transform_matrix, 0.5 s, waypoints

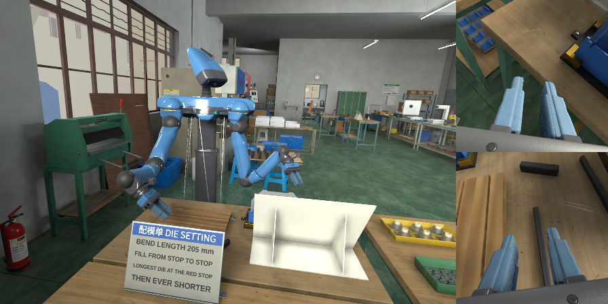R 733 -117 974, 13 78 -62, 99 -17 0, 36. L 355 556 998, 67 31 -68, 42 -91 0, 23. Base. Camera 1745 104 1484, -97 3 -22, 2 100 4
right matrix: 0.103 0.986 0.131 0.733 0.610 -0.166 0.775 -0.117 0.786 0.000 -0.618 0.974; gripper: 0.036
left matrix: 0.613 0.424 0.667 0.355 0.288 -0.906 0.310 0.556 0.736 0.002 -0.677 0.998; gripper: 0.023
base: 0.000 0.000 0.000

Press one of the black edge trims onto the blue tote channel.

right matrix: 0.103 0.986 0.130 0.737 0.611 -0.166 0.774 -0.129 0.785 -0.001 -0.620 0.972
left matrix: 0.613 0.424 0.667 0.355 0.289 -0.906 0.310 0.556 0.735 0.003 -0.678 0.997
